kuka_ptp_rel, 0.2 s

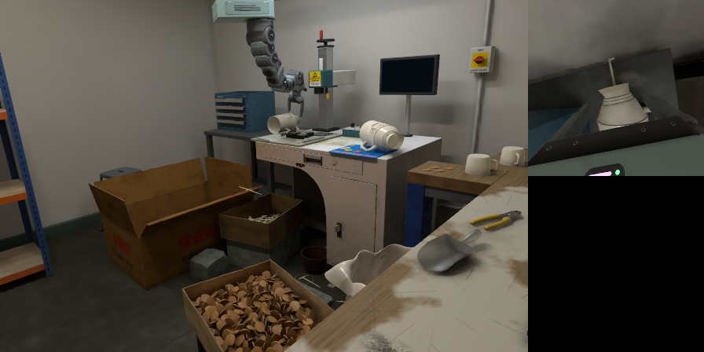R joints -40 15 -7 17 3 -33 19, 502 562 853, 3 38 -93, 52 -79 -31, 110. Torso joints 299. Base. Camera -439 -2106 1154, 23 93 -27, 97 -26 -5

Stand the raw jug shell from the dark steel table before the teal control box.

PTP_REL {A1 0.23, A2 0.96, A3 -0.12, A4 -3.75, A5 0.25, A6 4.06, A7 -0.12}
